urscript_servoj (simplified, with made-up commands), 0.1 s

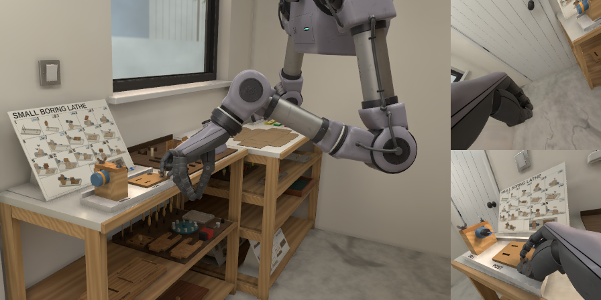R joints -10 28 77 118 -26 -40, 444 -324 46, 42 70 -57, 90 -39 19, 4, tips 15 33 124, 22 59 125, 5 45 64, -12 42 57, -28 40 51. L joints -20 10 135 0 -80 0, 345 322 213, -3 16 -99, -100 5 4, 0, tips 14 -41 124, 21 -51 125, 5 -50 125, -11 -51 122, -29 -52 109. Torso joints 787. Base. Camera 349 1074 493, -8 -97 -25, -100 7 4
right: servoj([-0.1748, 0.4853, 1.3359, 2.0642, -0.4451, -0.7035])
right: rq_move(244)
right: set_thumb([0.015, 0.033, 0.124])
right: set_index([0.022, 0.059, 0.125])
right: set_middle([0.005, 0.045, 0.064])
right: set_ring([-0.012, 0.042, 0.057])
right: set_little([-0.028, 0.040, 0.051])
left: servoj([-0.3487, 0.1754, 2.3590, 0.0020, -1.4007, 0.0034])
left: rq_move(255)
left: set_thumb([0.014, -0.041, 0.124])
left: set_index([0.021, -0.051, 0.125])
left: set_middle([0.005, -0.050, 0.125])
left: set_ring([-0.011, -0.051, 0.122])
left: set_little([-0.029, -0.052, 0.109])
set_torso([0.787])
set_base([0.000, 0.000, 0.0000])

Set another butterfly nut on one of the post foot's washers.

right: servoj([-0.1928, 0.5017, 1.3820, 2.0072, -0.4330, -0.6443])
right: rq_move(241)
right: set_index([0.021, 0.061, 0.126])
right: set_middle([0.005, 0.045, 0.063])
left: servoj([-0.3486, 0.1737, 2.3589, 0.0013, -1.4008, 0.0023])
left: rq_move(254)
left: set_thumb([0.014, -0.043, 0.122])
left: set_index([0.021, -0.050, 0.124])
left: set_middle([0.005, -0.049, 0.125])
set_base([0.000, 0.000, 0.0001])
